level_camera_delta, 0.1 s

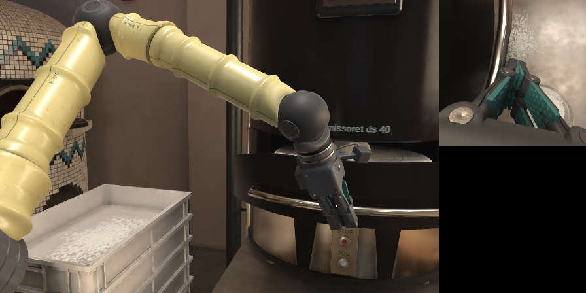R 233 266 720, 41 87 26, -31 40 -86, 0. Camera 588, 0 17 99, 100 0 0

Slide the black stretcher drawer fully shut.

R519497553501500500500
